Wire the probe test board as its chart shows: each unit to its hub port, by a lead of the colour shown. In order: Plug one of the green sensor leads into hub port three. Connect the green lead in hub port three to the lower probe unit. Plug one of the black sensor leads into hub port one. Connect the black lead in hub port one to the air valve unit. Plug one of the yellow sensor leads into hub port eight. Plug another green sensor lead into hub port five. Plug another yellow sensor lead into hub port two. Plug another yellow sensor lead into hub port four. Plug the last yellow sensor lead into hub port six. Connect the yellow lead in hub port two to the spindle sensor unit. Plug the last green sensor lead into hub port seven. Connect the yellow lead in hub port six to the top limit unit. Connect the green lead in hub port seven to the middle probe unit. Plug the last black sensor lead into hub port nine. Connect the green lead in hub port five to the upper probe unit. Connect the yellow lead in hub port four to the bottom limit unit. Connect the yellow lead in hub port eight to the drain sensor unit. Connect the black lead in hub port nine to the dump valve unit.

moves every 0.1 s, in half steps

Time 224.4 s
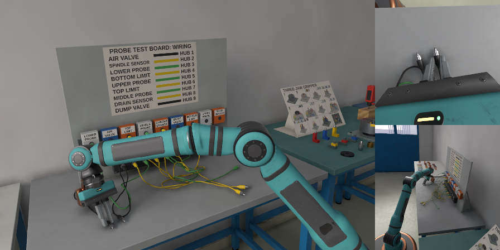C518 R429644447531589467426500433013

R508462506502496501500
R517438514503488503500
R527418524505480507500
R540398539509470511500
R552388550512462514500
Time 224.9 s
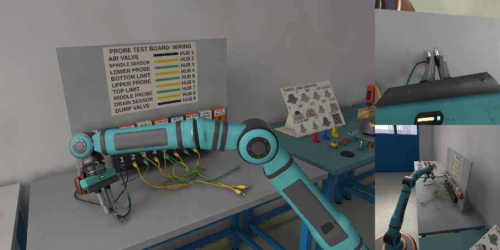C518 R432632451531591472433500426013

R559382557512454516500
R562380561511450517500
R565382562510448517500
R569388566508446516500
R577406571506440512500
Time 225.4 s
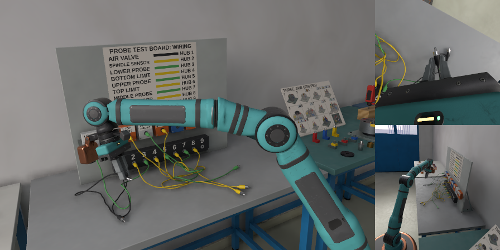C518 R445608463526596489463500407013

R585426580504434509500
R595452588503426501500
R603470595501422496500
R608484598501416492500
R610492603502414490500
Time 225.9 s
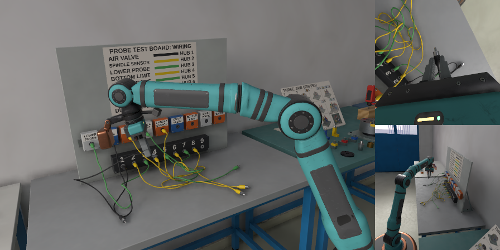C518 R464598482526597504516500401013

R610494603503414490500
R610496604505414491500
R611496603508414492500
R609496604508412493500
R607496604509412494500
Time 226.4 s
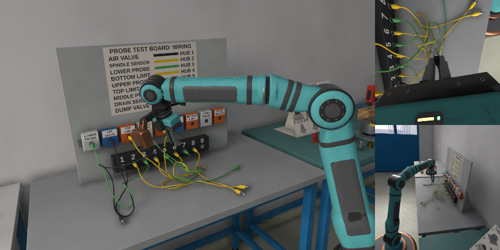C518 R487598503523595523572500430013

R606496604508414494500
R605498601509414495500
R602500600510414497500
R597514595510418498500
R591530590510424499500
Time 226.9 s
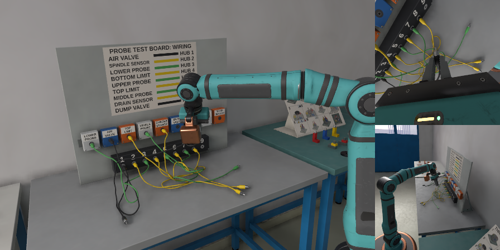C518 R508598525506592538599500486013

R580556580510432500500
R568576574508438502500
R551590576506446502500
R535594583506454503500
R517588592504464501500
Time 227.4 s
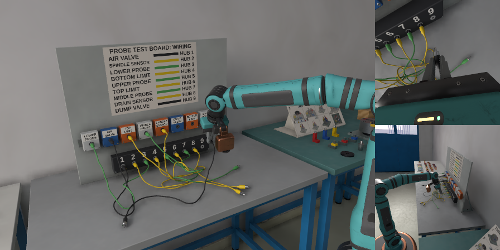C518 R521614542487590542595500530013

R504578597504470501500
R492566590504478501500
R486558580501486503500
R485544559
R486534540
